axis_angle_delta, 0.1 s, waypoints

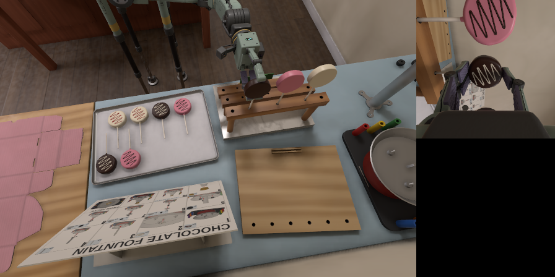R 837 404 257, 100 1 -2, 2 4 100, 66. Base. Camera 1156 245 694, -40 2 -92, 14 99 -4

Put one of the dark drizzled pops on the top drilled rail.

position: 0.0 0.0 0.1; rotation: -0.02 1.00 -0.02 0.2; gripper: 8.5
base: 0.0 0.0 0.0
